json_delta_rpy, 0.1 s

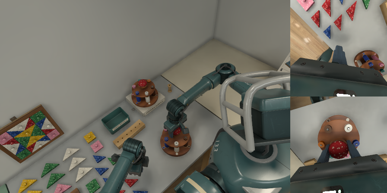R 378 1 113, 0 0 -100, -2 100 0, 51. L 330 262 161, 0 1 -100, 63 -78 -1, 0. Base. Camera -31 387 1089, 55 -33 -77, -63 -77 -12

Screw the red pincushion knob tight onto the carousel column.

{"right": {"rotation": {"roll": 0.0, "pitch": 0.0, "yaw": -9.9}, "grip": 0.41}}
